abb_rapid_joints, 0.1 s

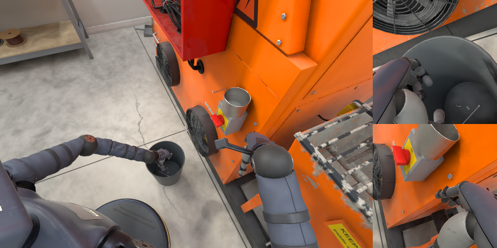R joints 11 104 13 115 96 -72 29, 447 -401 882, 0 0 -100, 100 0 0, 96, tips 15 -12 123, 21 106 124, 4 106 125, -13 107 122, -28 104 102. L joints 54 3 -114 52 -150 31 -105, 529 -30 296, -8 0 -100, -93 37 8, 26, tips 16 -19 108, 16 -76 109, 7 -44 74, -10 -40 66, -22 -39 60. Torso joints 401. Camera 155 -305 1406, 53 19 -83, 37 -93 2
T_ROB_R: MoveAbsJ [11.0,104.4,13.1,115.5,96.2,-72.2,29.3], vmax, fine, tool0;
T_ROB_R: g_MoveTo 96.0;
T_ROB_R: Set_thumb [14.9,-12.0,123.1];
T_ROB_R: Set_index [21.1,105.6,124.2];
T_ROB_R: Set_middle [3.9,106.3,125.3];
T_ROB_R: Set_ring [-12.6,106.7,121.6];
T_ROB_R: Set_little [-28.2,104.3,102.2];
T_ROB_L: MoveAbsJ [54.1,2.7,-113.7,51.8,-150.1,31.1,-104.8], vmax, fine, tool0;
T_ROB_L: g_MoveTo 25.6;
T_ROB_L: Set_thumb [16.3,-19.1,108.2];
T_ROB_L: Set_index [16.0,-75.7,108.6];
T_ROB_L: Set_middle [6.6,-43.5,73.9];
T_ROB_L: Set_ring [-10.2,-39.9,65.8];
T_ROB_L: Set_little [-21.8,-38.8,59.6];
Set_torso [401.3];

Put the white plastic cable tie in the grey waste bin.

T_ROB_L: MoveAbsJ [59.6,8.6,-112.7,67.0,-150.3,39.0,-102.5], vmax, fine, tool0;
T_ROB_L: g_MoveTo 33.5;
T_ROB_L: Set_thumb [15.3,-13.3,109.3];
T_ROB_L: Set_index [15.6,-80.2,110.7];
T_ROB_L: Set_middle [6.6,-43.6,73.4];
T_ROB_L: Set_ring [-10.3,-39.8,65.9];
T_ROB_L: Set_little [-21.5,-38.8,59.7];
